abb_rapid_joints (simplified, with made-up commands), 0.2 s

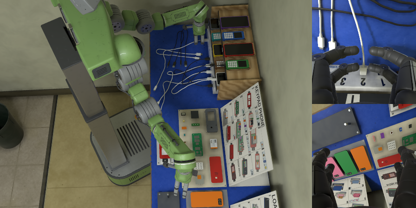R joints 88 -19 80 54 65 -153 -69, 99 -601 1006, 0 0 -100, 70 71 0, 126, tips 18 -74 147, 18 74 147, -18 74 147, -18 -74 147. L joints -9 25 23 41 146 107 39, 603 113 842, 1 0 -100, 44 90 0, 16, tips 18 16 131, 18 -16 131, -18 -16 131, -18 16 131. Torso joints 786. Base. Camera -124 -968 2527, 17 44 -88, 88 -47 -6
T_ROB_R: MoveAbsJ [87.7,-18.9,79.9,54.0,64.6,-153.1,-68.5], v10, fine, tool0;
T_ROB_R: g_MoveTo 126.1;
T_ROB_R: Set_thumb [18.4,-73.9,146.7];
T_ROB_R: Set_index [18.4,73.7,146.7];
T_ROB_R: Set_middle [-18.4,73.7,146.7];
T_ROB_R: Set_ring [-18.4,-73.7,146.7];
T_ROB_L: MoveAbsJ [-9.1,25.1,23.1,41.0,145.8,107.5,38.5], v10, fine, tool0;
T_ROB_L: g_MoveTo 16.2;
T_ROB_L: Set_thumb [18.4,15.9,130.7];
T_ROB_L: Set_index [18.4,-16.3,130.9];
T_ROB_L: Set_middle [-18.4,-16.2,131.1];
T_ROB_L: Set_ring [-18.4,16.1,130.7];
Set_torso [785.9];
Set_base [0.0,0.0,0.0];

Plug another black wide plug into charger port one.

T_ROB_R: Set_index [18.4,73.6,146.7];
T_ROB_R: Set_middle [-18.4,73.6,146.7];
T_ROB_R: Set_ring [-18.4,-73.6,146.7];
T_ROB_L: MoveAbsJ [-9.0,22.6,28.4,43.1,142.2,114.6,34.8], v150, fine, tool0;
T_ROB_L: g_MoveTo 23.7;
T_ROB_L: Set_thumb [18.4,19.5,130.7];
T_ROB_L: Set_index [18.4,-20.0,130.9];
T_ROB_L: Set_middle [-18.4,-19.9,131.1];
T_ROB_L: Set_ring [-18.4,19.8,130.7];
Set_base [0.1,-0.1,0.0];
